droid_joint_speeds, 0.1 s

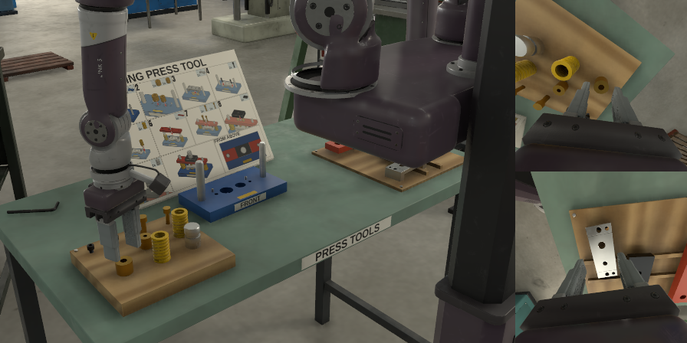R joints 39 41 54 95 -2 -10 52, 255 -344 38, 1 0 -100, 100 2 1, 58. L joints 36 51 35 88 0 7 -20, 342 392 54, -1 0 -100, -28 96 0, 42. Torso joints 887. Base. Camera -466 813 594, 67 -61 -42, -68 -73 -2

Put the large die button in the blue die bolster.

[0.00, 0.00, 0.00, 0.00, 0.00, 0.00, 0.00, 0.38, 0.00, 0.24, -0.02, -0.21, 0.00, -0.01, 0.00, 0.56, 0.000, 0.000, 0.000, 0.00]
